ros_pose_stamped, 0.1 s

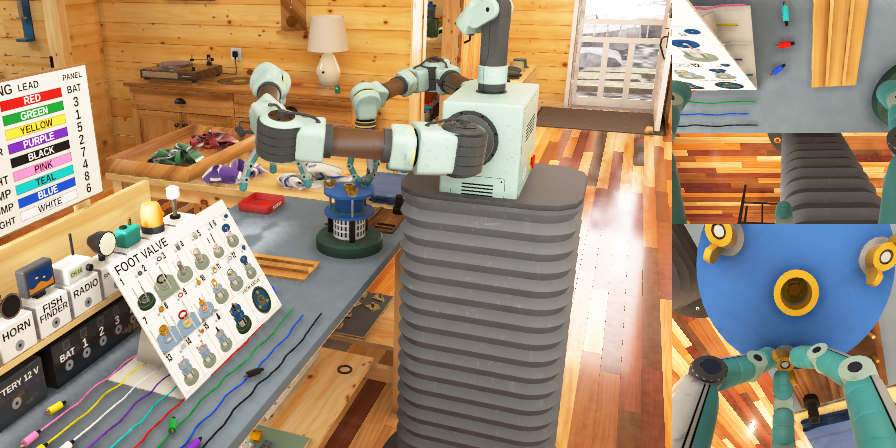R 418 -262 975, 0 0 -100, 60 -80 0, 12, tips 0 -14 145, 13 7 145, -12 6 145. L 512 136 1083, 0 0 -100, 48 -88 0, 142, tips 0 88 144, 76 -44 143, -76 -44 143. Base. Camera -235 1593 1601, 35 -86 -36, -93 -37 -1
right_pose: {position: {x: 0.4178, y: -0.2618, z: 0.9753}, orientation: {x: -0.949, y: -0.316, z: 0.001, w: 0.001}}
right_gripper: {position: 0.0118}
right_thumb: {thumb_x: 0.0000, thumb_y: -0.0137, thumb_z: 0.1454}
right_index: {index_x: 0.0130, index_y: 0.0068, index_z: 0.1454}
right_middle: {middle_x: -0.0117, middle_y: 0.0060, middle_z: 0.1452}
left_pose: {position: {x: 0.5122, y: 0.1356, z: 1.0835}, orientation: {x: -0.968, y: -0.250, z: 0.001, w: 0.002}}
left_gripper: {position: 0.1421}
left_thumb: {thumb_x: 0.0000, thumb_y: 0.0881, thumb_z: 0.1436}
left_index: {index_x: 0.0761, index_y: -0.0440, index_z: 0.1434}
left_middle: {middle_x: -0.0761, middle_y: -0.0441, middle_z: 0.1433}
base: {forward: 0.0000, left: 0.0000, turn_left: 0.000}

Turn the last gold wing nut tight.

right_pose: {position: {x: 0.4184, y: -0.2619, z: 0.9764}, orientation: {x: -0.994, y: -0.108, z: 0.000, w: 0.000}}
right_gripper: {position: 0.0000}
right_thumb: {thumb_x: 0.0000, thumb_y: -0.0026, thumb_z: 0.1390}
right_index: {index_x: -0.0019, index_y: -0.0012, index_z: 0.1360}
right_middle: {middle_x: 0.0029, middle_y: -0.0016, middle_z: 0.1356}
left_pose: {position: {x: 0.5125, y: 0.1357, z: 1.0833}, orientation: {x: -0.968, y: -0.250, z: 0.001, w: 0.002}}
left_index: {index_x: 0.0760, index_y: -0.0436, index_z: 0.1434}
left_middle: {middle_x: -0.0760, middle_y: -0.0441, middle_z: 0.1434}
